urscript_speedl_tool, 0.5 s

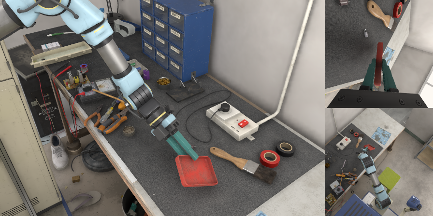R 77 662 599, 64 59 -49, 58 -79 -19, 17. Camera 1508, -1 62 79, 100 1 0

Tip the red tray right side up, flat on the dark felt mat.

speedl(in_tool([-0.003, 0.001, 0.052, -0.13, 0.11, 0.72]), a=5)
rq_move(212)
